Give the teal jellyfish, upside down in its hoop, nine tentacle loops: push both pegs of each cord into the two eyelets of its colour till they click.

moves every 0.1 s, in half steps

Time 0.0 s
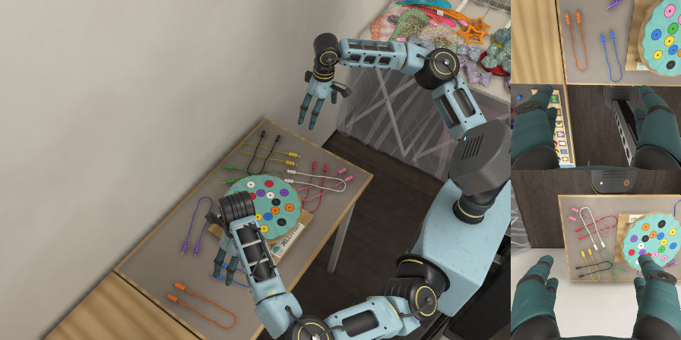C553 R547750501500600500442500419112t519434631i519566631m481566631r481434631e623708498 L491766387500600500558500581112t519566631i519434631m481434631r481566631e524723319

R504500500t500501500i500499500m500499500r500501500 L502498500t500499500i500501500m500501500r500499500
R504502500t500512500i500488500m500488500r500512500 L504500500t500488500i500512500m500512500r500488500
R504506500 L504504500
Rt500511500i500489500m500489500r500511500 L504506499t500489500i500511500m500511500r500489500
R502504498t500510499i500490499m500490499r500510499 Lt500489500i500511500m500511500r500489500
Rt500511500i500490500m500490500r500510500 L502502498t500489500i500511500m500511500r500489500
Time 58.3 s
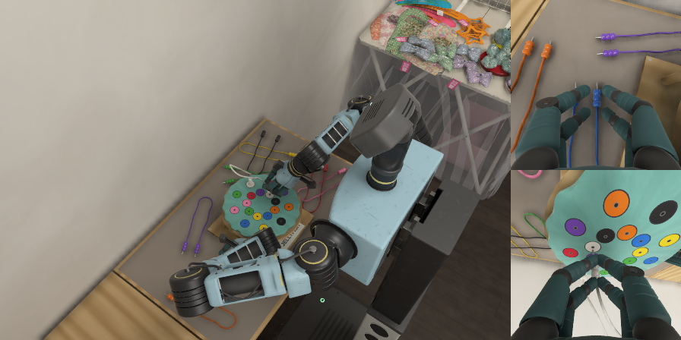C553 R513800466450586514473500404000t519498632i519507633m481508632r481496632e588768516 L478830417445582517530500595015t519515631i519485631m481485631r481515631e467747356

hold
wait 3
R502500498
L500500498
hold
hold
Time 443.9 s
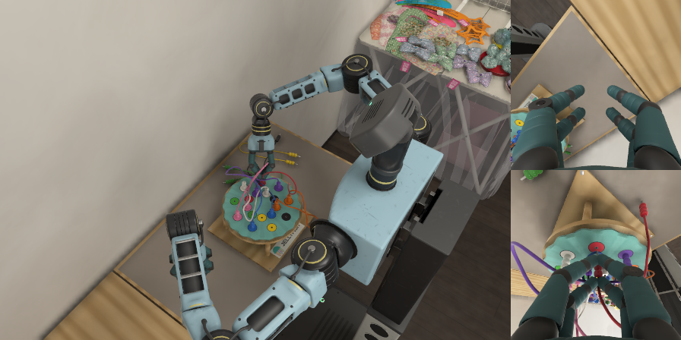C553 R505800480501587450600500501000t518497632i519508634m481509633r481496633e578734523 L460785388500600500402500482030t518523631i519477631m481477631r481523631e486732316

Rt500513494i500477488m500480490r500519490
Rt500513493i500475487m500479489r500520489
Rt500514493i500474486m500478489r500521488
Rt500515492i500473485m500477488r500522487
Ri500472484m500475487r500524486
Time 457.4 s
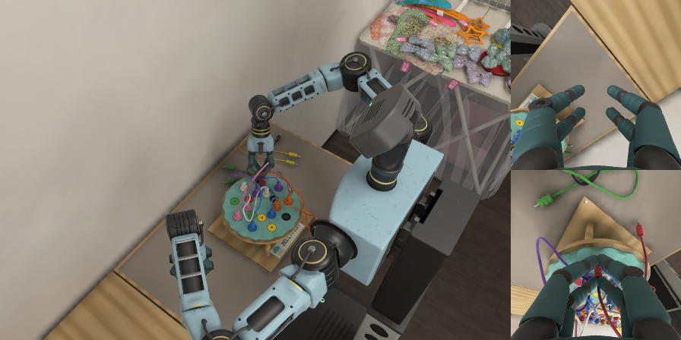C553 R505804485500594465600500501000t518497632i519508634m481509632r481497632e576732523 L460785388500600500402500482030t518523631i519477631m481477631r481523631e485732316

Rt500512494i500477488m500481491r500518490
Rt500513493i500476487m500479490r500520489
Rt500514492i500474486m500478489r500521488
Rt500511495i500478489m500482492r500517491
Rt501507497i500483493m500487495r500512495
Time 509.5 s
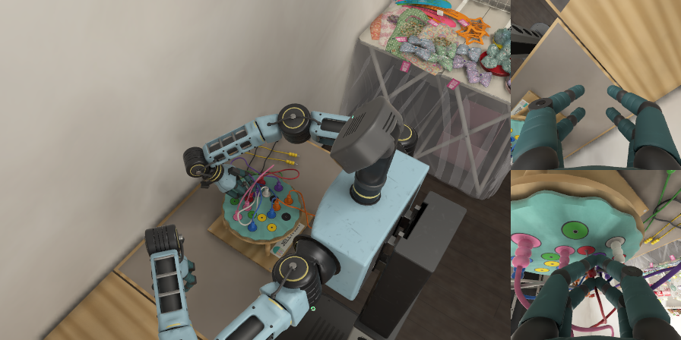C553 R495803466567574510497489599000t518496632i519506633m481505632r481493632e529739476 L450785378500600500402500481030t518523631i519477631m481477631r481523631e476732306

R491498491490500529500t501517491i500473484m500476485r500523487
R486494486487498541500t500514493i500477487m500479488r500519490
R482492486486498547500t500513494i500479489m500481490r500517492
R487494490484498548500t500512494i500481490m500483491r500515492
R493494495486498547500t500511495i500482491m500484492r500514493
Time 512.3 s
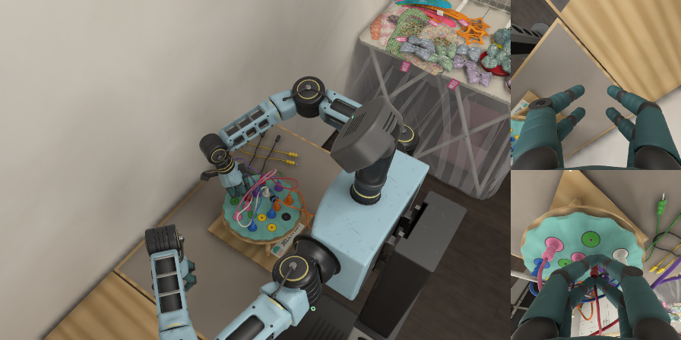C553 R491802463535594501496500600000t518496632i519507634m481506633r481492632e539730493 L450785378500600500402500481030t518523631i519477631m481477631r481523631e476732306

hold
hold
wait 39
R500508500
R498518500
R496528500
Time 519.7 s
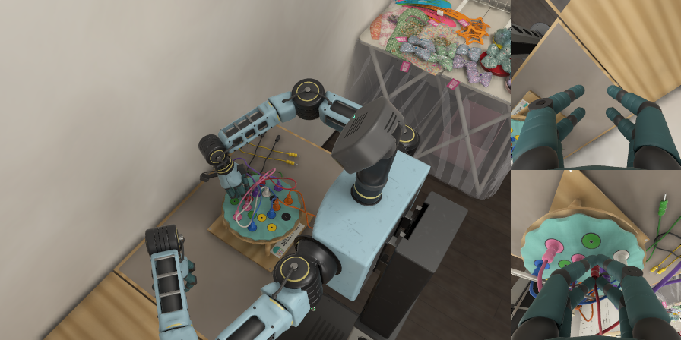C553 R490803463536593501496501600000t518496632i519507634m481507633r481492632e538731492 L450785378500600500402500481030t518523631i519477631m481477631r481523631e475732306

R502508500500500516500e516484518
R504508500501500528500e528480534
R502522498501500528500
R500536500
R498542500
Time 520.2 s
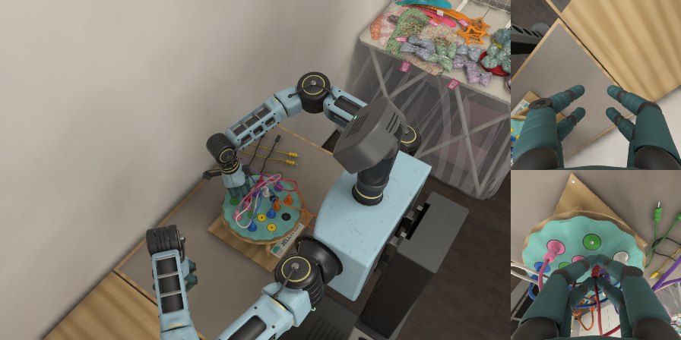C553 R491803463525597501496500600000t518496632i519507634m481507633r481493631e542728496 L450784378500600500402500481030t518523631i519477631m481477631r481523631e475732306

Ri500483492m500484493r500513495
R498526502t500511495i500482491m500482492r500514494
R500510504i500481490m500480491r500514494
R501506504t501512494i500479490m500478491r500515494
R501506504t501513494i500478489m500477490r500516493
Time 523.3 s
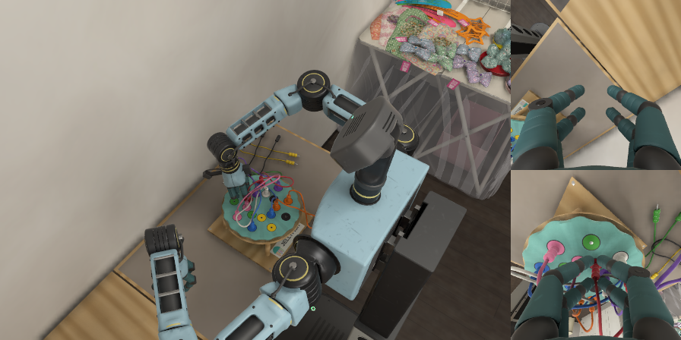C553 R490802463523597501496500600006t518488631i519511631m481512631r481488630e543728497 L449785378500600500402500481030t518523631i519477631m481477631r481523631e476732306

Rm500507500r500492501
Rt500498500m500502500
hold
hold
hold
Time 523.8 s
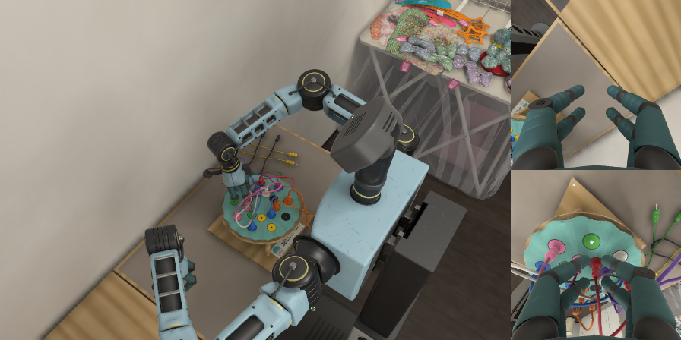C553 R490802463523597501496500600013t519485631i519515631m481515631r481483631e543727497 L450785378500600500402500481030t518523631i519477631m481477631r481523631e476732306

Rr500500501
Rr500501500
R502498500
R494488499500500504500
R484474500499500508500r500501500
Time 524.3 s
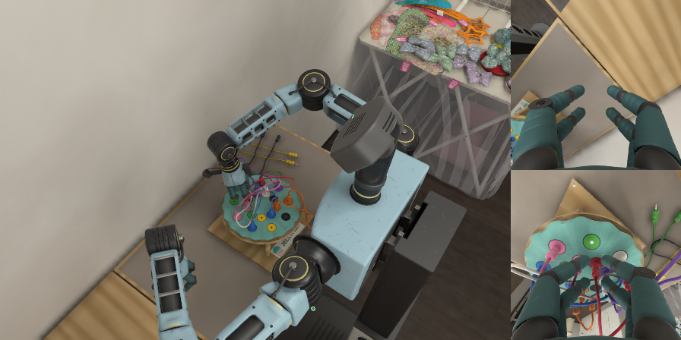C553 R490801463522597501496500600014t519485631i519515631m481515631r481484631e543727497 L450785378500600500402500481030t518523631i519477631m481477631r481523631e476732306

R470454498499500512500
R460436499498500516500r500501500
R450422498498500520500
R442414499500500520500
R440412499500500518500
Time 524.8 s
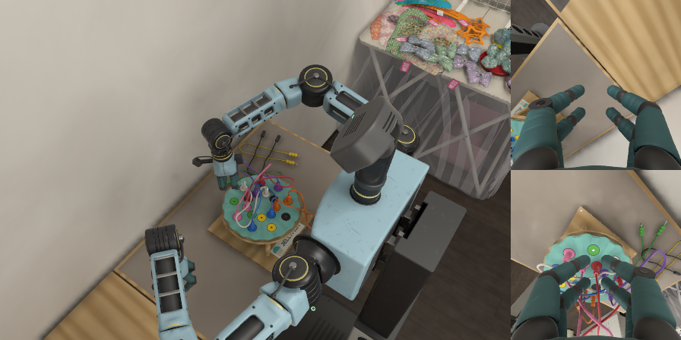C553 R482790462513599500496501600014t519485631i519515631m481515631r481484631e543722496 L450785378500600500402500481030t518523631i519477631m481477631r481523631e476732306

R444418499500500514500
R462440499
R480466500
hold
hold
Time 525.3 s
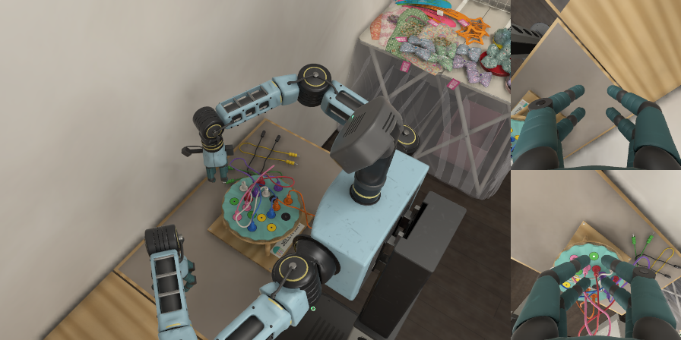C553 R474779462507600500496500600014t519485631i519515631m481515631r481484631e540718493 L450785378500600500402500481030t518523631i519477631m481477631r481523631e476732306

hold
hold
R514514498500496500500
R527528497500492500500
R539544497500488500500
R547552496500486500500
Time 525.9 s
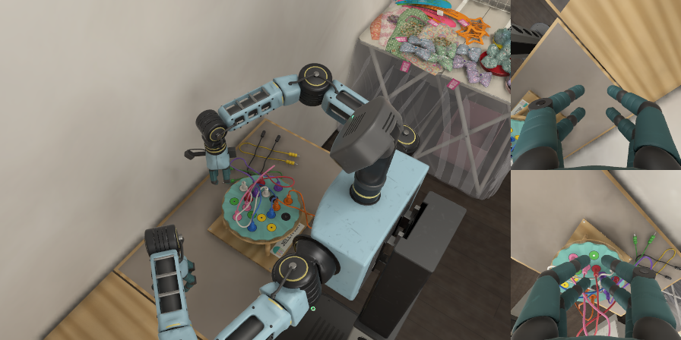C553 R476782462507600500493500600014t519485631i519515631m481515631r481484631e542719494 L450785378500600500402500481030t518523631i519477631m481477631r481523631e476732306

R551560498e521516527
R554564501e521518527
R556566505e523516527
R554564505
R548556506
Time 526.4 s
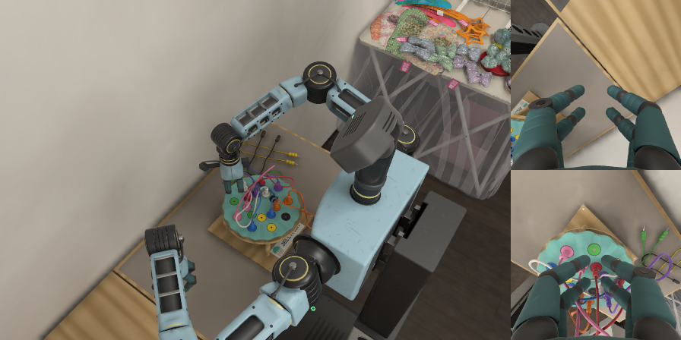C553 R486795462507600501489500599014t519485631i519515631m481515631r481484631e546722500 L450785378500600500402500481030t518523631i519477631m481477631r481523631e476732306

R538544505498500498500
R526528503
hold
hold
Rr500501500
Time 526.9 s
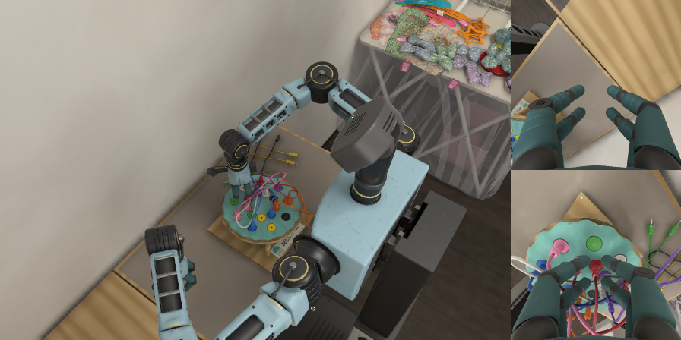C553 R490800462508600500489501599014t519485631i519515631m481515631r481484631e548725502 L450785378500600500402500481030t518523631i519477631m481477631r481523631e476732306

hold
hold
R502504500502500500500
R502508500t500504500i500495500m500496500r500506500
Rr500505500
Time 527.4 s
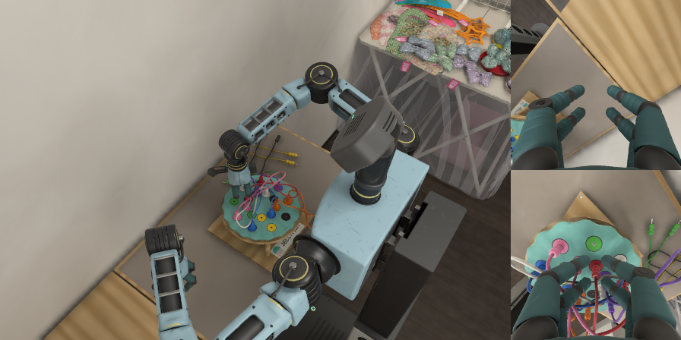C553 R490801462508600501489500599013t519486631i519514631m481515631r481486631e548725502 L450785378500600500402500481030t518523631i519477631m481477631r481523631e476732306

Rt500504500m500496500r500505500
Rt500504500i500495500m500495500r500505500
Rt500504500i500495500m500495500r500505500
Rt500504500i500495500m500494500r500506500
Rt500504500i500495500m500493499r500506499
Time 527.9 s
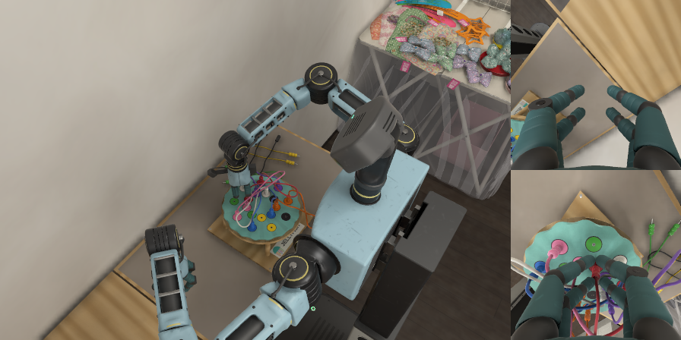C553 R490801462508600501489500599000t519492631i519507631m481513632r481491632e548725502 L450785378500600500402500481030t518523631i519477631m481477631r481523631e476732306

Rt500505500i500495500m500494499r500507499
R504502500t500505500i500494500m500497499r500508499
R502508500t500506500i500494499m500497498
R502514500t500505498i500492497m500490496r500508497
R500528500t500516491i500476486m500472486r500523486
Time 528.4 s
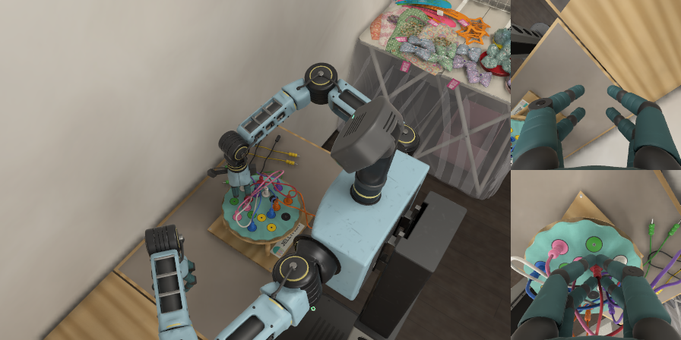C553 R490802462508600501489500599000t519494633i519507633m481514633r481496632e548725502 L450785378500600500402500481030t518523631i519477631m481477631r481523631e476732306

R498538502t500527482i500461470m500457471r500537471
R498540502t500527482i500460469m500457471r500537471
Rt500522486i500465475m500462477r500532477
R498502504500500500500t500518489i500470480m500467482r500528482
Rt500516491i500473483m500470485r500525485
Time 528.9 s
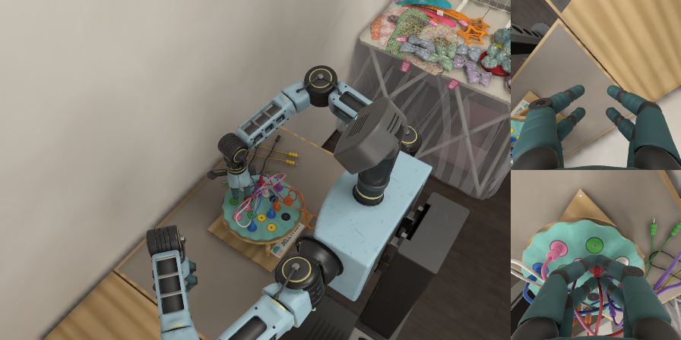C553 R490803462509600502489499599000t519496631i519506633m481512632r481496631e546726501 L450785378500600500402500481030t518523631i519477631m481477631r481523631e475732306

Rt500507496i500485491m500480492r500513493
Rt500499499i500498497m500492497r500501498
Rt500496500i500502499m500497499r500497499
Ri500502499m500496498r500497499
hold
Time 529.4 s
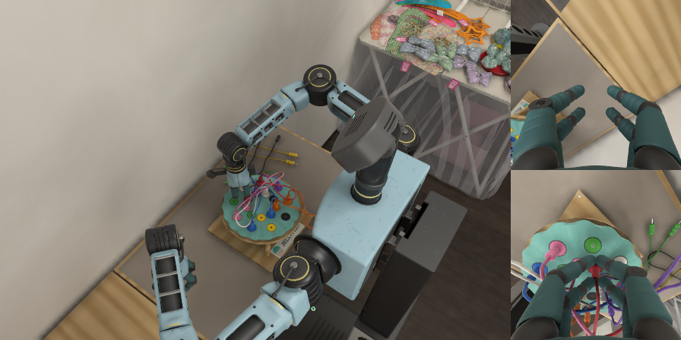C553 R490803463509600502489499599000t519492631i519508632m481511632r481491632e547726501 L450785378500600500402500481030t518523631i519477631m481477631r481523631e476732306

Rm500496498
Rm500495499
Rm500495499r500502499
Rm500494498
Rm500494498r500503499
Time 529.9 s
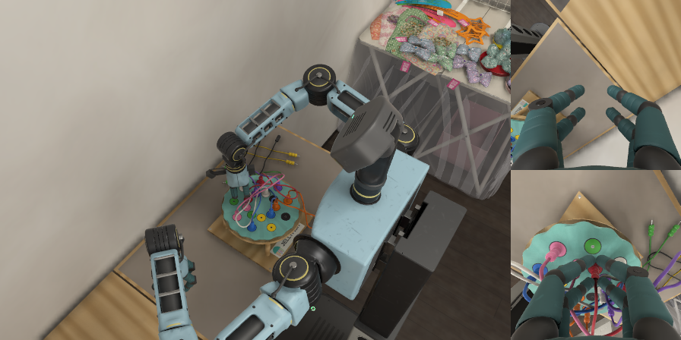C553 R489803463509600502489499599000t519492631i519508631m481510632r481490631e547726501 L450785378500600500402500481030t518523631i519477631m481477631r481523631e476732306

hold
Rm500493498
R502498498t500493500i500507500m500501498r500496499
R502496498m500502498r500494499
R502494498m500503498
R502492498r500495500
R500490500500500502500m500502499
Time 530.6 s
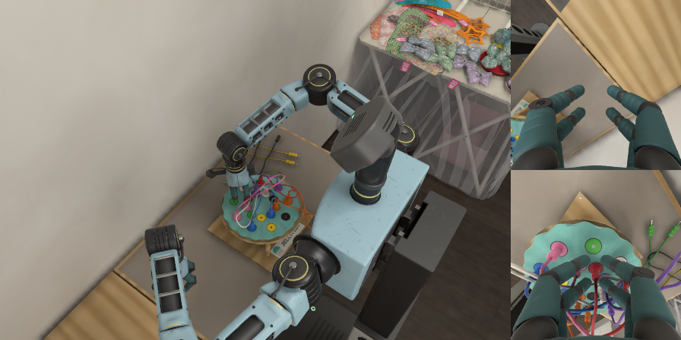C553 R489802462509600502489499599013t519485631i519514631m481513630r481485630e547725501 L450785378500600500402500481030t518523631i519477631m481477631r481523631e476732306

R490484499498500504500m500502500r500497501
R478470499497500506500
R464452496m500501501r500499501
R452434494r500500501
R442422493r500502500
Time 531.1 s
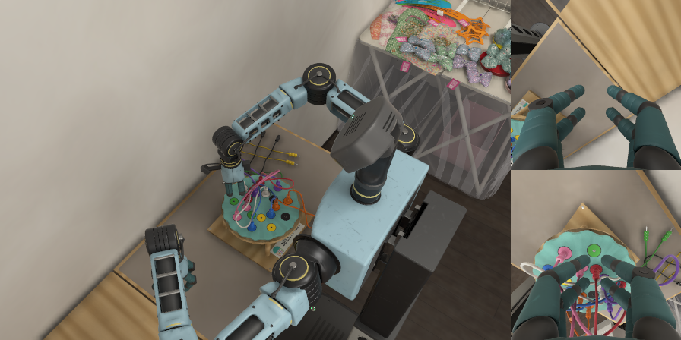C553 R484796462506600500489500599014t519485631i519515631m481515630r481483631e545724499 L450785378500600500402500481030t518523631i519477631m481477631r481523631e476732306

R440416493
R442418493
R452430494
R470454496
hold
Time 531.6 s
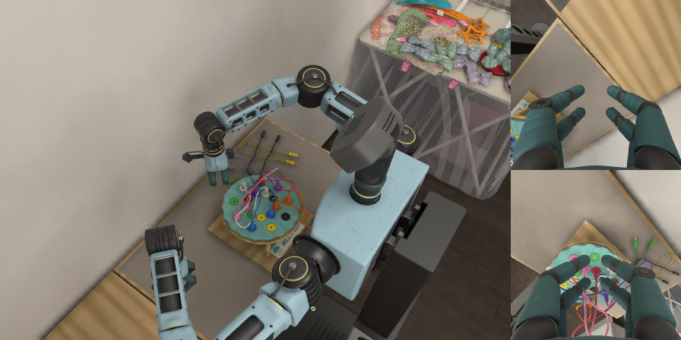C553 R474781461507600500489500599014t519485631i519515631m481515631r481485631e540719492 L450785378500600500402500481030t518523631i519477631m481477631r481523631e476732306

hold
hold
hold
hold
R504482513500500502500
R506468529500502504500
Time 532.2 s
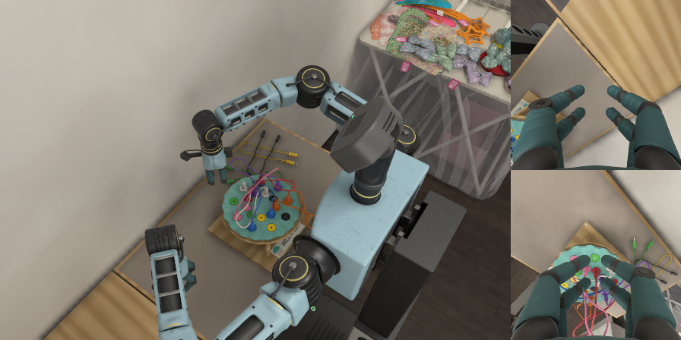C553 R473780461506600500489500599014t519485631i519515631m481515631r481485631e540719492 L450785378500600500402500481030t518523631i519477631m481477631r481523631e476732306

R511470562499506512500
R515486594498510520500
R518508619499514528500
R518524631498518532500e587510577
R520534633500520534500
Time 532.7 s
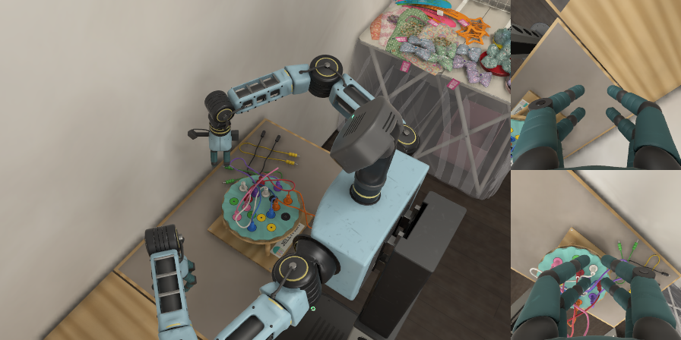C553 R474778475495600499494500600014t519485631i519515631m481515631r481485631e551718503 L450785378500600500402500481030t518523631i519477631m481477631r481523631e476732306

R520540631500520536500
R521546627502520536500
R521556625504520537500
R520570617503520539500
R520586603503520539500
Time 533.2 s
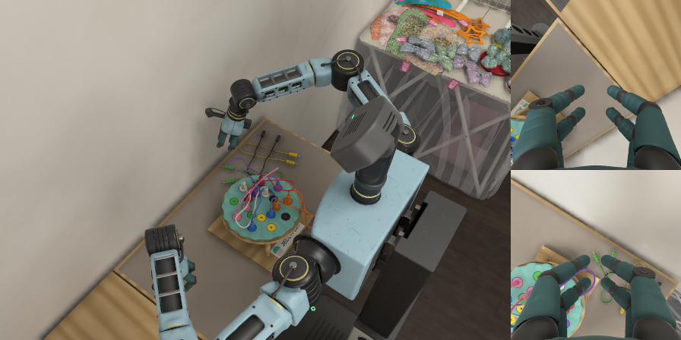C553 R477788503469595502509500600014t519485631i519515631m481515631r481485631e569724514 L450785378500600500402500481030t518523631i519477631m481477631r481523631e476732306

R518604585505520539500
R516618564507520539500
R515628542509520537500
R513634522509520537500
R511630505508518535500
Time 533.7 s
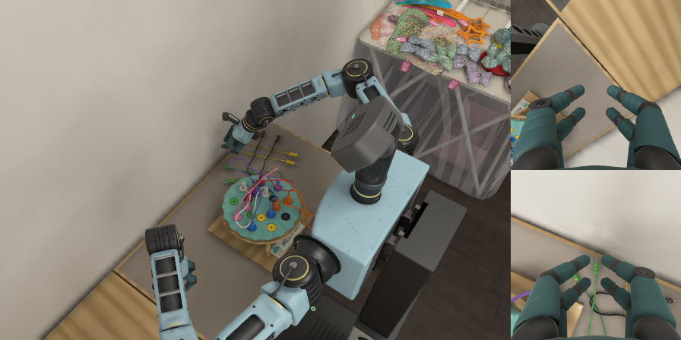C553 R479810516448584513523499597014t519485631i519515631m481515631r481485631e579736518 L450785378500600500402500481030t518523631i519477631m481477631r481523631e476732306

R508620497506516531500
R507600493505512523500e501568488
R505578495
R503548494503504508500
hold
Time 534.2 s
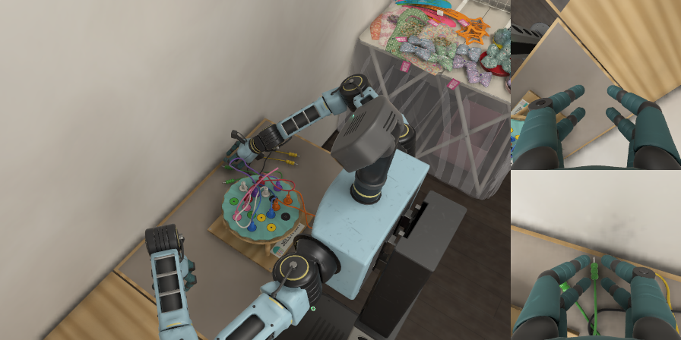C553 R480828516438576520530500595014t519485631i519515631m481515631r481485631e579748516 L450785378500600500402500481030t518523631i519477631m481477631r481523631e476732306

R502508498
hold
hold
hold
R502514498500496504500
R504526497501492508500
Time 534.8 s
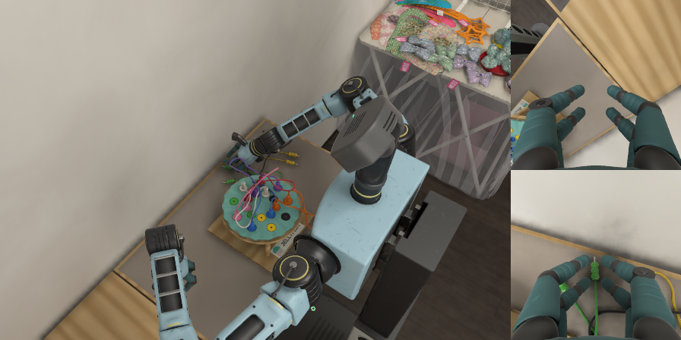C553 R480830516437575520530500595014t519485631i519515631m481515631r481485631e579749516 L450785378500600500402500481030t518523631i519477631m481477631r481523631e476732306

R504534497
R504532499
R502524498
R502514498
R502508498
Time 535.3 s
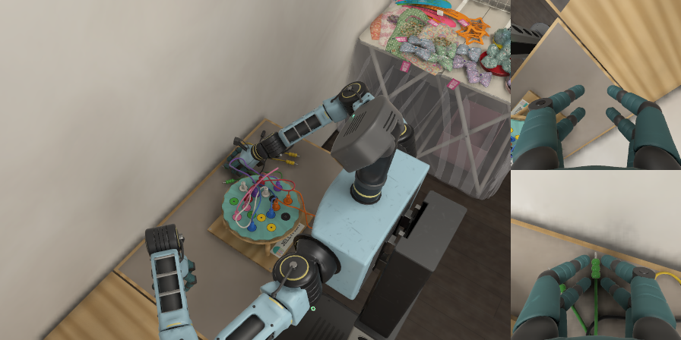C553 R480835515434573518527500596014t519485631i519515631m481515631r481485631e580754514 L450785378500600500402500481030t518523631i519477631m481477631r481523631e476732306

hold
hold
Rt500505500i500495500m500496500r500505500
hold
Rt500505500i500495500
Rt500505500i500495500m500496501r500505500
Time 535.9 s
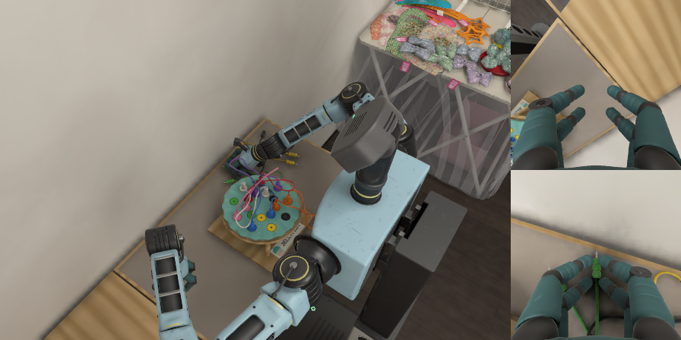C553 R480836515434573518527501596005t519489631i519511631m481512631r481487631e580754514 L450785378500600500402500481030t518523631i519477631m481477631r481523631e476732306

Rt500505500i500495500m500496501r500505500
Rt500505500i500495500m500496500r500506500
Rt500505500i500495500m500495500r500506500
Rt500506500i500494500m500494500r500506500
R502502500t500506499i500493499r500507499
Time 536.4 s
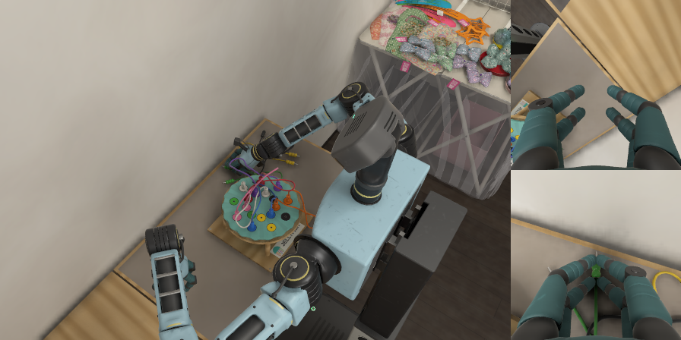C553 R480835515434573518527501596000t519494632i519507632m481509632r481491632e580754514 L450785378500600500402500481030t518523631i519477631m481477631r481523631e476732306

Rm500493499r500508499
R500498500t500504498i500494498m500495498r500505498
R500478502500502498500t500510496i500486494m500487494r500514494
R498452502499504494500t500517491i500476486m500476486r500524486
R498414504496508483500t500523486i500466477m500467478r500533478
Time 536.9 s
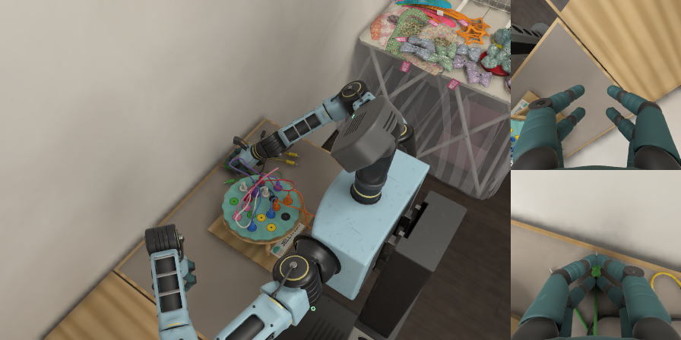C553 R479833515435573519528500596000t519496632i519507633m481508633r481492633e580752515 L450785378500600500402500481030t518523631i519477631m481477631r481523631e476732306

R498384504492514471500t500523485i500465475m500465476r500535476
R496362503487518462500e465394510
R496360500485518458500
R496392498486512466500
hold
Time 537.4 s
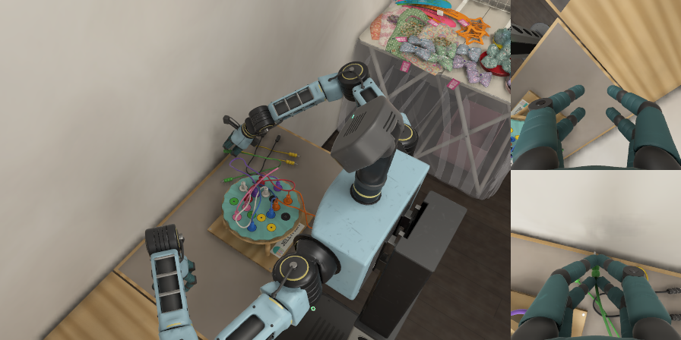C553 R479810517453586519538500593000t519497631i519507633m481508633r481492633e575735517 L450785378500600500402500481030t518523631i519477631m481477631r481523631e476732306

R502470496
hold
hold
hold
hold
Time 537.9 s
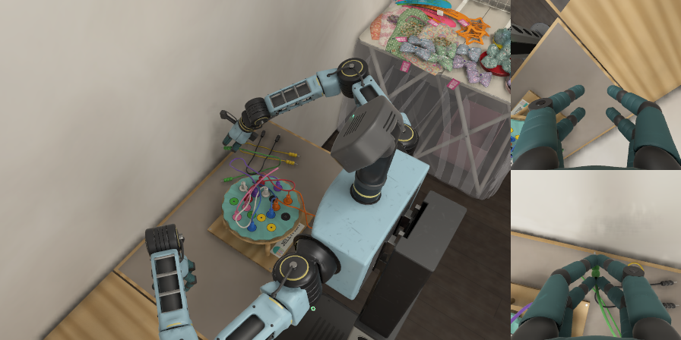C553 R479807516458589517538500592000t519497631i519507633m481508633r481492633e574733517 L450785378500600500402500481030t518523631i519477631m481477631r481523631e476732306

hold
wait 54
R502476500498500498500
R500450498497500494500
R499412488492500481500
R499386474488498470500
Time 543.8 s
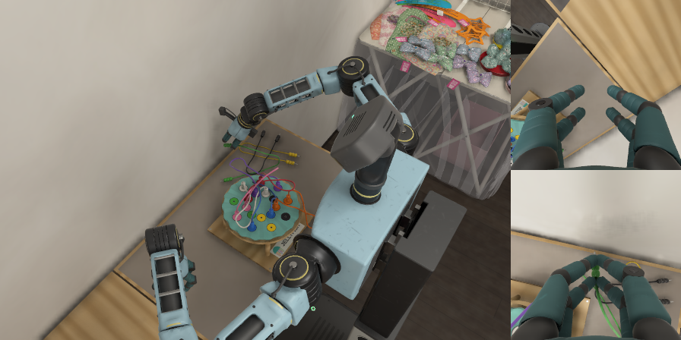C553 R479801516460590516538500592000t519497631i519507633m481508633r481492633e574730517 L450785378500600500402500481030t518523631i519477631m481477631r481523631e476732306

R498374447485498460500
R500376421481496455500
R501390395482496451500
R505404380480496451500
R506418368480496451500
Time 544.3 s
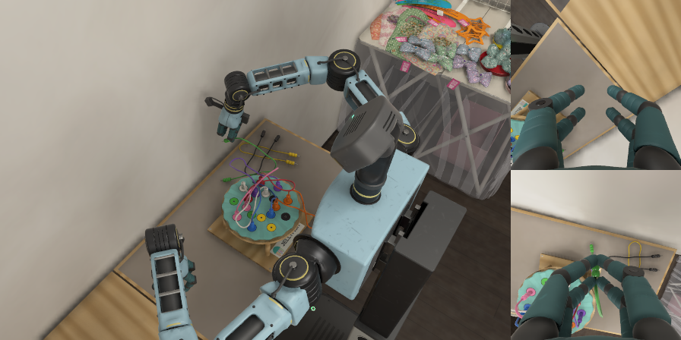C553 R479780502487599505537500593000t519497631i519507633m481508633r481492633e562721511 L450785378500600500402500481030t518523631i519477631m481477631r481523631e476732306

R507430360480496451500e406466430
R508442356482496451500
R510458354482496451500
R509496362484498452500
R509540376484498452500
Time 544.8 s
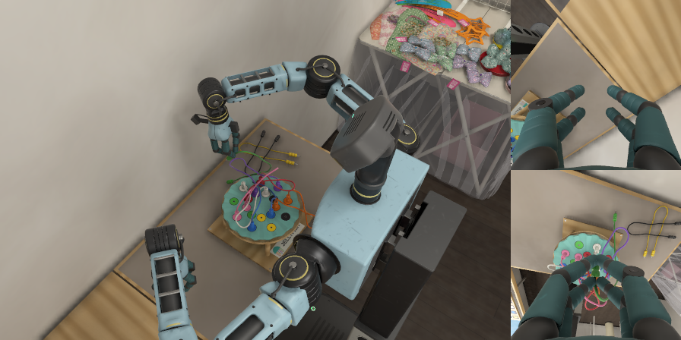C553 R480770474519598493535500594000t519497631i519507633m481508633r481492633e545716497 L450785378500600500402500481030t518523631i519477631m481477631r481523631e476732306

R507586410484498454500
R505618442483498458500
R505628472488498468500
R505622489492498481500
R504600497
